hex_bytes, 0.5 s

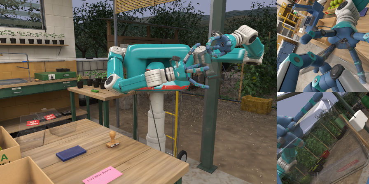R 269 60 794, 96 -25 -15, 25 97 -4, 126, tips 0 -88 113, 89 0 113, 0 88 113, -89 0 113. L 289 -2 818, -88 31 -35, -31 18 93, 62, tips 0 -22 88, 8 0 119, 0 -97 107, -2 0 117. Camera 451, 0 21 98, 100 0 0

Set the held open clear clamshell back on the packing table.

8068047CA800800800000800800800800800800800800800800800800800800800800800800831800800800800800800800800800800800800
